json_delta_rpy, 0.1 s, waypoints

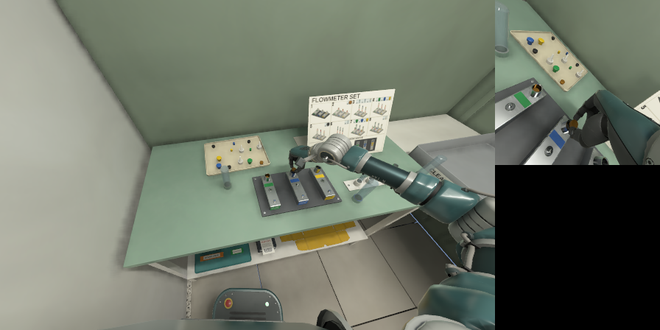R 566 -189 940, 0 0 -100, 89 46 0, 5, tips 15 32 124, 15 60 126, 7 44 65, -10 41 58, -22 41 52. Base. Camera 131 -3 1477, 64 1 -77, 2 -100 0

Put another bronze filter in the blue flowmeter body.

{"arm": {"position": {"x": 0.1, "y": 0.6, "z": -7.5}, "rotation": {"roll": 0.0, "pitch": -0.2, "yaw": -0.3}, "grip": 0.00, "thumb": {"thumb_x": 0.6, "thumb_y": 8.1, "thumb_z": -2.0}, "index": {"index_x": 0.8, "index_y": -6.9, "index_z": -2.8}, "middle": {"middle_x": -0.1, "middle_y": -0.1, "middle_z": 0.7}, "ring": {"ring_x": -0.1, "ring_y": -0.3, "ring_z": 0.6}, "little": {"little_x": 0.5, "little_y": -0.4, "little_z": 0.5}}}
